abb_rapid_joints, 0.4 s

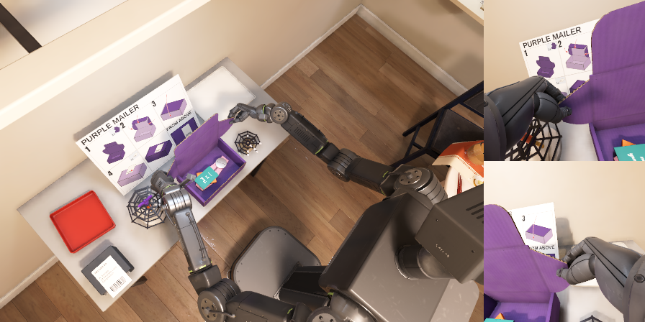R joints 23 17 -7 74 52 -44 24, 645 -188 181, 23 74 -63, 95 -30 1, 0, tips 13 35 103, 17 44 105, 6 44 105, -10 44 102, -23 40 92. L joints 39 22 -38 75 29 -52 50, 658 130 182, 11 -42 -90, -98 -21 -2, 0, tips 12 -36 103, 16 -45 105, 2 -45 105, -10 -42 102, -24 -42 92. Torso joints 878. Base. Camera 383 293 1194, 11 -35 -93, -76 -64 15
T_ROB_R: MoveAbsJ [23.3,16.9,-6.8,74.4,51.8,-44.4,24.1], vmax, fine, tool0;
T_ROB_R: g_MoveTo 0.0;
T_ROB_R: Set_thumb [12.7,34.8,103.5];
T_ROB_R: Set_index [17.4,44.1,105.5];
T_ROB_R: Set_middle [5.9,44.2,104.8];
T_ROB_R: Set_ring [-10.3,44.4,101.8];
T_ROB_R: Set_little [-22.9,40.4,92.1];
T_ROB_L: MoveAbsJ [38.5,22.0,-37.5,74.8,29.1,-52.1,50.0], vmax, fine, tool0;
T_ROB_L: g_MoveTo 0.0;
T_ROB_L: Set_thumb [12.2,-35.8,103.3];
T_ROB_L: Set_index [16.2,-45.3,105.3];
T_ROB_L: Set_middle [2.3,-45.5,104.8];
T_ROB_L: Set_ring [-10.3,-41.9,102.2];
T_ROB_L: Set_little [-23.5,-42.2,91.8];
Set_torso [878.2];
Set_base [0.0,0.0,0.0];

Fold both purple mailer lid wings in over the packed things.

T_ROB_R: MoveAbsJ [15.5,7.3,-4.3,87.7,18.7,-44.7,50.9], vmax, fine, tool0;
T_ROB_R: g_MoveTo 0.4;
T_ROB_R: Set_thumb [17.5,66.0,85.2];
T_ROB_R: Set_index [15.6,23.3,94.3];
T_ROB_R: Set_middle [4.3,33.6,99.2];
T_ROB_R: Set_ring [-9.7,41.4,100.3];
T_ROB_R: Set_little [-22.8,41.2,92.0];
T_ROB_L: MoveAbsJ [32.6,16.7,-35.0,82.5,9.3,-60.7,71.8], vmax, fine, tool0;
T_ROB_L: g_MoveTo 0.3;
T_ROB_L: Set_thumb [16.5,-65.4,85.4];
T_ROB_L: Set_index [15.8,-23.4,93.1];
T_ROB_L: Set_middle [3.9,-38.0,100.8];
T_ROB_L: Set_ring [-9.9,-39.9,100.9];
T_ROB_L: Set_little [-23.4,-42.9,91.8];
Set_base [0.2,-0.1,0.0];
